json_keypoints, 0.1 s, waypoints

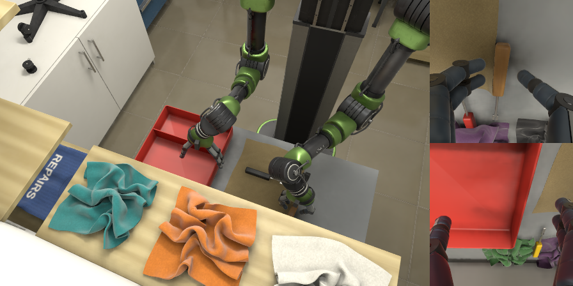R 461 -289 126, 24 2 -97, -13 99 -1, 126, tips 0 -75 146, 12 74 147, -12 74 147. L 498 75 57, 6 -1 -100, 14 99 0, 40, tips 0 29 146, 12 -28 146, -12 -28 147. Base. Camera 891 22 1183, -42 -24 -88, -37 93 -8
{"right": {"points": [432.3, -291.2, 242.8, 470.5, -361.3, 127.2, 451.7, -216.4, 125.5], "thumb": [0.0, -74.9, 145.6], "index": [11.5, 73.6, 146.7], "middle": [-11.5, 73.6, 146.7]}, "left": {"points": [490.0, 76.0, 176.4, 502.0, 104.3, 56.6, 493.4, 45.1, 56.7], "thumb": [0.0, 29.1, 145.5], "index": [11.5, -28.0, 146.3], "middle": [-11.5, -27.8, 146.7]}, "base": [0.0, 0.0, 0.000]}

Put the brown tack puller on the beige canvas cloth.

{"right": {"points": [433.0, -291.3, 242.4, 471.0, -361.1, 126.6, 451.5, -216.4, 125.1]}, "left": {"points": [489.5, 75.9, 172.7, 501.6, 104.4, 52.9, 492.8, 44.8, 53.0], "thumb": [0.0, 29.6, 145.5], "index": [11.5, -28.2, 146.3], "middle": [-11.5, -27.6, 146.7]}, "base": [-0.2, -0.1, 0.000]}
